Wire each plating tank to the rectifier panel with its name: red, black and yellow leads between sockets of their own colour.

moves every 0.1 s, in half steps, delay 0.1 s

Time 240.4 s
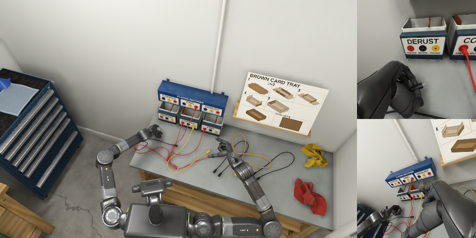C554 R539809423417542537541500591072t515488623i515606624m506544575r490540566l479539560e604837330 L458897502547588508518500402001t518466606i518443608m506456565r491460558l479460553e386837418

L490494501500438497500m500499498r499499499e529486506
L490494501503438497500l500499499e542490511
L490498501503438497500t501494497i501506497m500499499r499498499
L492498500503440497500t501495498i501505497
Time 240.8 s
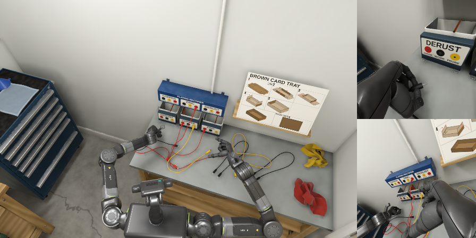C554 R539810423417542537541500591072t515488623i515606624m506544575r490540566l479539560e604837330 L456896503541587527556500417002t518466606i518443608m506456563r490459556l478458551e391834419

L492500500500438497500t501494497i501506497
L492500500501440499500t501495498i501505497
L493502501501438499500
L491504502501440499500t501496499i501504498
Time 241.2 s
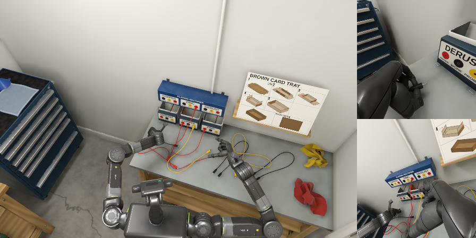C554 R539810423417542537541501591072t515488623i515606624m506544575r490540566l479539560e604837330 L454896504528586543584500446002t518466606i518443608m506455563r490457556l478458551e402835421

L493506501501440499500t501495498i501505498
L492508500503444500500t501496498i501504498
L493510498503452500500t501495498
L493518498501468499500t501496498e558538496
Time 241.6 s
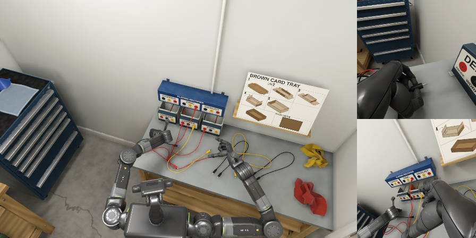C554 R539810423417542537541501591072t515488623i515606624m506544575r490540566l479539560e604837330 L452897505510585552598500482002t518466606i519443608m506455563r490457556l478458551e417839421

L496524498500482500500e540538494
L496528498500492500500e523536496
L499524499e516528497
L497516500
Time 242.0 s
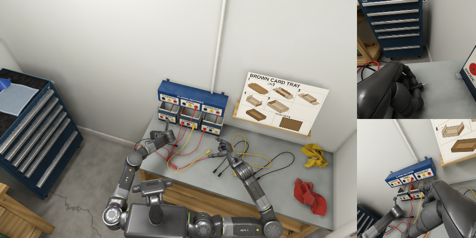C554 R539810423417542537541501591072t515488623i515606624m506544575r490540566l479539560e604837330 L452902505504585553600500494002t518466606i519443608m506455563r490457556l478458551e425846420

L499506499t500495498i501506497
Lt500494498i501507497
Lt500492497i501508496
Li501509495
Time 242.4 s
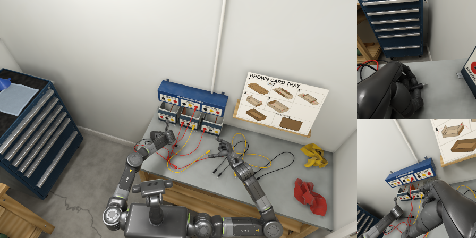C554 R539810423417542537541500591072t515488623i515606624m506544575r490540566l479539560e604837330 L452903505503585553600500494001t518465606i519443608m506455563r490457556l478458551e426848420

Li501508496m500500501r500500501l500500501
Lt501497498i501502498m500501504r500501502l501501503
Lt500503500i499495500m500499507r500502507l501502507
Lt500505502i499493500m500501510r500501505l500502505
Lt500506502i499493500r500501505l500501505
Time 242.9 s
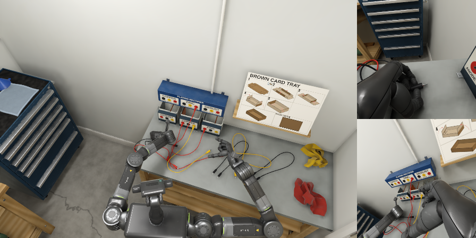C554 R539810423417542537541501591072t515488623i515606624m506544575r490540566l479539560e604837330 L452903505503585552600500494002t518466605i519442607m506456566r490459558l479460553e426848420

Lt500503501i499494501r500500504l500501503
Lt500502500i500498500m500500502r500500505l500500504
Lr500500505l500500505
Li500501500m500500502r500500506l500500505
